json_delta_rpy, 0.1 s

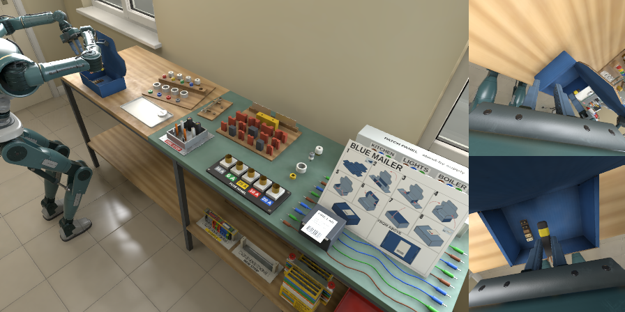R 489 -10 937, -1 -1 -100, -9 -100 1, 17. L 503 204 970, -1 -53 -85, 54 -72 44, 29. Base. Camera -266 -1717 1810, 56 49 -67, 66 -75 1

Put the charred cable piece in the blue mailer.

{"right": {"position": {"x": 0.5, "y": 3.0, "z": -21.4}, "rotation": {"roll": 0.0, "pitch": 0.1, "yaw": 0.8}, "grip": 0.13}}
